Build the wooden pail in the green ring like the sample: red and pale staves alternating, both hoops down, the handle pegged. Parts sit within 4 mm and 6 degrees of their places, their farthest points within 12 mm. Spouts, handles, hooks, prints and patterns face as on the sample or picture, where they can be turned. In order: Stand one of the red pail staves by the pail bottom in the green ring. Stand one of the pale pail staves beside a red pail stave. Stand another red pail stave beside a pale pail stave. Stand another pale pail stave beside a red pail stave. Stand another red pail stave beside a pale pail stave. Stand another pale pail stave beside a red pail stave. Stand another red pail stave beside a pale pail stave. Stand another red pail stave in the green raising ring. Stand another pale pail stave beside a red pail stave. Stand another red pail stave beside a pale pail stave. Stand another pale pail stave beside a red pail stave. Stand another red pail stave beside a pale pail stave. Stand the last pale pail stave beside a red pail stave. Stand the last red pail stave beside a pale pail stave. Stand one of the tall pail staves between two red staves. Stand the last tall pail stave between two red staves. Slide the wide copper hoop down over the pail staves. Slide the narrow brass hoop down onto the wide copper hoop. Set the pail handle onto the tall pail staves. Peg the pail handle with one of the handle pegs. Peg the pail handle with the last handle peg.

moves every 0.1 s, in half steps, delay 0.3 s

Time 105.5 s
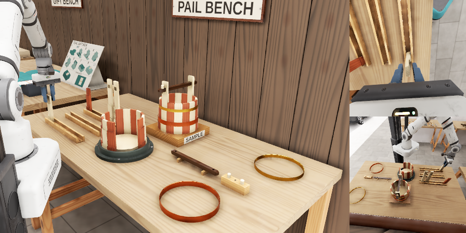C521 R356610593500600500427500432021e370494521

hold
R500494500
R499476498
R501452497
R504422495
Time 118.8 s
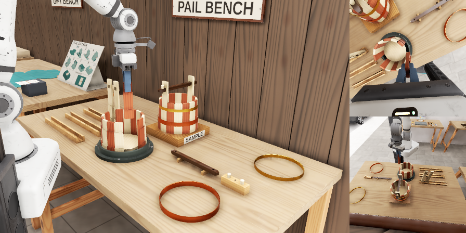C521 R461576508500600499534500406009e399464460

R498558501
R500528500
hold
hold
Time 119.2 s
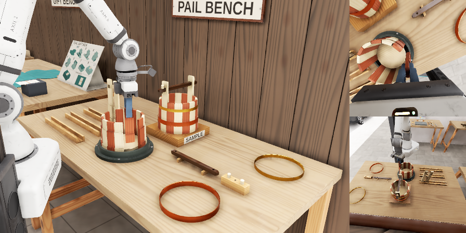C521 R461597508499600500534500406009e411469469

hold
R497510502
R495522503
R492528503
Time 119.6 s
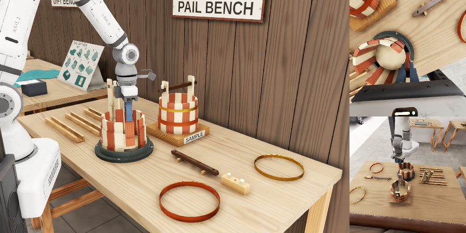C521 R461599508500600500534500406009e413470471

R494526502
R496524501
R497526499
R498524501
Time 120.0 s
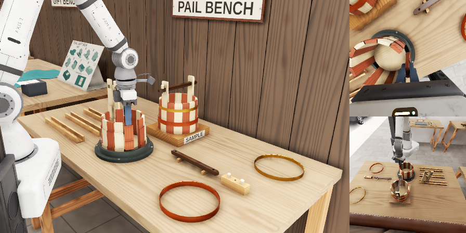C521 R460603508500600500534500406009e415471473

R498520501
R500512500
hold
hold
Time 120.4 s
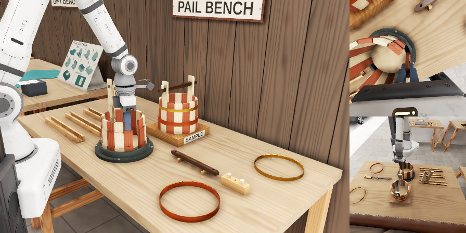C521 R459609509500600500534500406009e418473476

R500500500500500500519
hold
hold
hold
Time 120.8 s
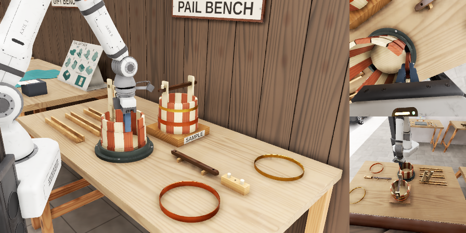C521 R459609509500600500534500406009e419473477

hold
hold
R500488500
R500470500
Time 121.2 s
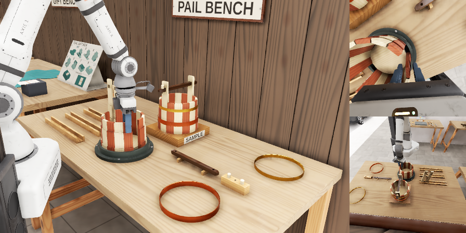C521 R459610509500600500534500406028e419473477

R498446501
R498424504500502500500
R493410522500510500500
R485410549500522500500
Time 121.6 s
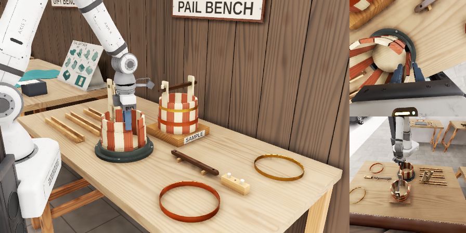C521 R459607509500600500534500406028e417472475

R478424578500536500500
R471440597500546500500
R466454607500550500500
R465462613500552500500
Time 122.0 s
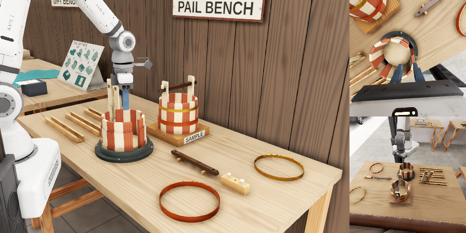C521 R457588515500600500524500403028e407467469

R465470616501554502500
R465476616503556501500
R465482616503556501500
R463490617500556500500
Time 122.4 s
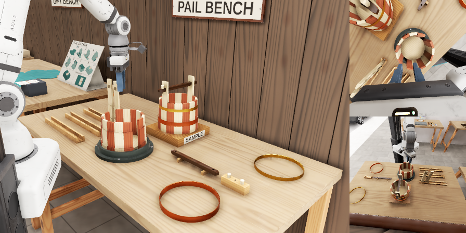C521 R451579535500600499493499400028e404468474

R464502614500554500500
R466514610503552501500
R472516591503544501500
R480516567503532501500
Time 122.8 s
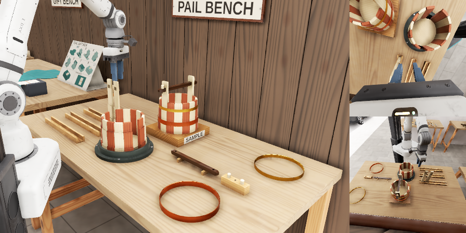C521 R442575562500600499450499413028e404472487

R489510537500518500500
R496504515500508500500
R499500503
hold
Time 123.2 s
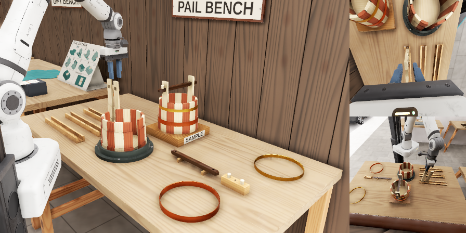C521 R437578579500600500428500430028e405480500

hold
hold
R500512500
R501526502
R501540502
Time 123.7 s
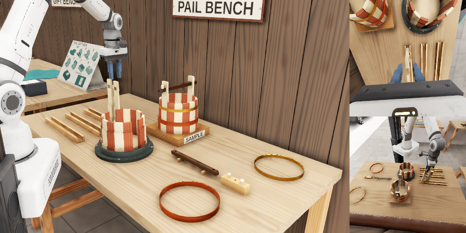C521 R437578580500600499427500432028e405481502

R502542503
R501538502
R500530500500498500472
R500516500
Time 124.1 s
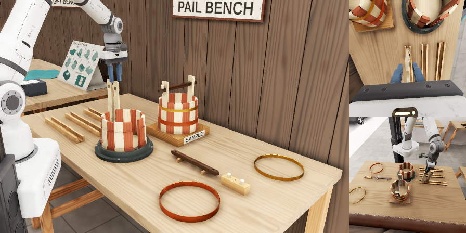C521 R437583580500600499427499432028e406482504

R500506500
hold
hold
hold
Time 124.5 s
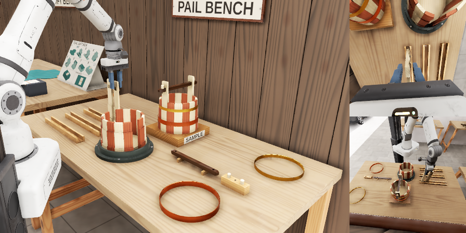C521 R437590580500600499428499431025e407484506

R500496500
R500478500
R500458500501502502500
R498440494502508499500
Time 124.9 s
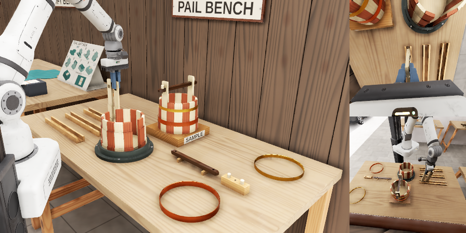C521 R437590580500600499428500431009e407484506

R498436487502518499500
R494452473500538500500
R492474460500560500500
R490492446500580500500
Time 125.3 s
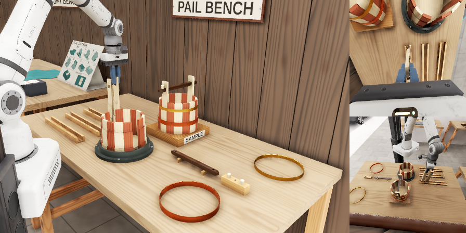C521 R437582580500600500426500433009e406482503

R489498437500592500500
R488500433501596502500
R488500433501598502500
R488502436498596501500
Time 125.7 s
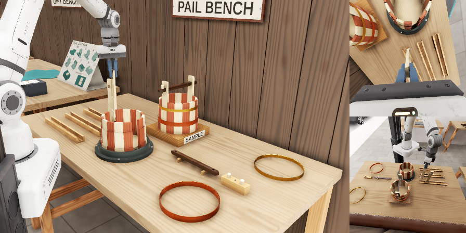C521 R435576573500600500406500467009e403476495

R489502437498592501500
R499506441500578500500
R509508441500560500500
R520512451500536500500
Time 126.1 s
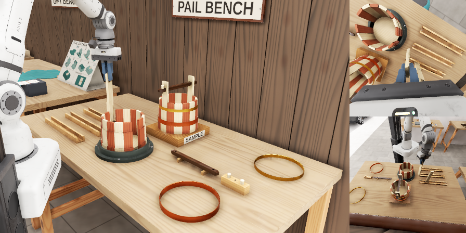C521 R433576559500600500406500535009e400471485

R523512463500518500500
R517508479
hold
hold
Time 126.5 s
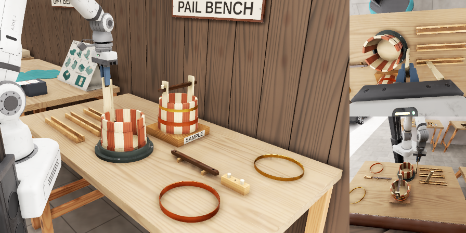C521 R434578547500600500430500572009e399468478

hold
hold
R501510494498500501500
R507520488
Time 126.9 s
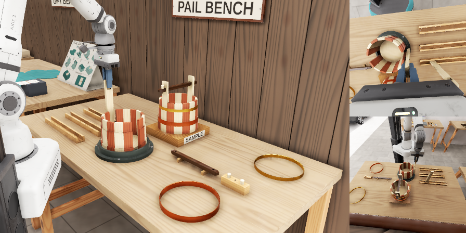C521 R436579544500600500432500574009e399468477

R512518482498498501500
R515510483
R510514486
R506526494
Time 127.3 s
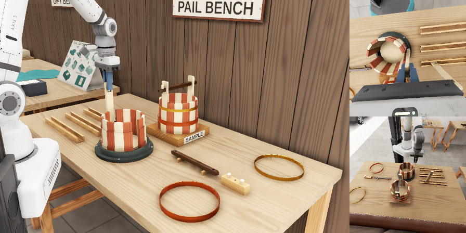C521 R437582543499600499432500573009e400468478

R502530499
R500528500
R499516498
hold
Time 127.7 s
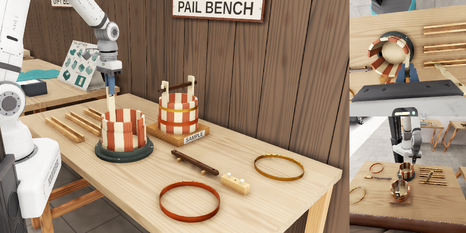C521 R439585540499600499432500573009e402469478

hold
R500502500500500500519
hold
hold
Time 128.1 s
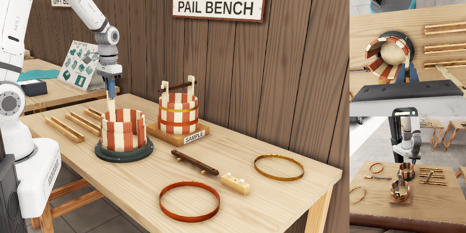C521 R439588540500600499432500573009e403469480

hold
hold
hold
R500488500
R500470500
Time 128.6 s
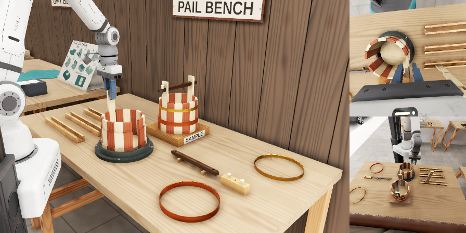C521 R439589540499600499432500573028e403469480

R501448502500502500500
R499430506500506500500
R496432519500518500500
R490452543500538500500
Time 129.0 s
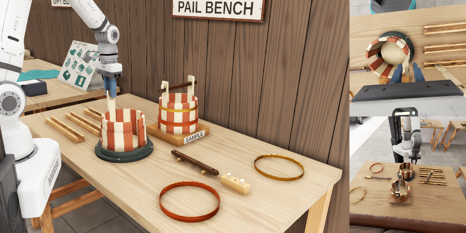C521 R439586540499600499432500573028e402469479

R484476569500562500500
R479492591500582500500
R476498601500592500500
R477500605502596499500
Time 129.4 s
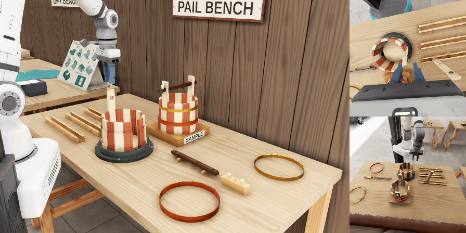C521 R438573545500600499442500582028e399467476

R477500605502596499500
R477500605502596499500
R477506598503590501500
R481514586503580501500
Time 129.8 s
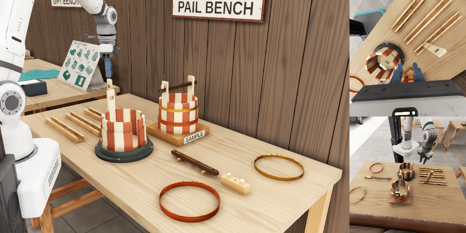C521 R434572564500600499501501600028e401472488

R487522562502560499500
R493530536502536499500
R496528515503516501500
R499514503
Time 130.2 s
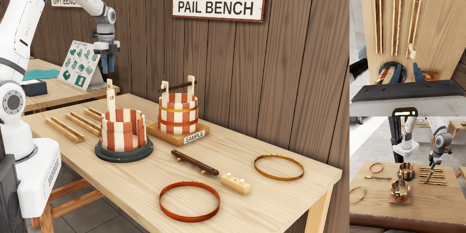C521 R429573585499600499561501580028e402481503

R500504500500500500500
hold
hold
R502512499
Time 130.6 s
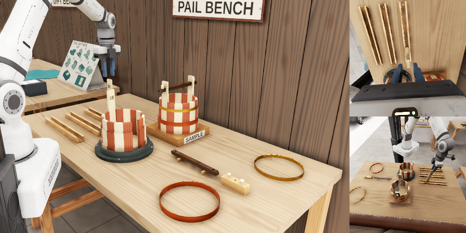C521 R428578590499600500573500568028e402484508

R502526499
R500538500
R500542500
R500538500
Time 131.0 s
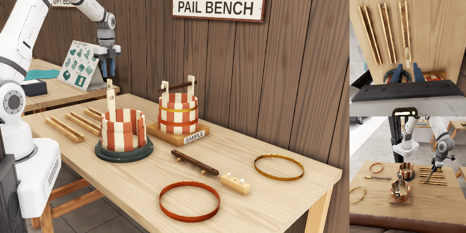C521 R428579590500600500573500568028e402484508

R500530500500500500472
R500518500
hold
hold
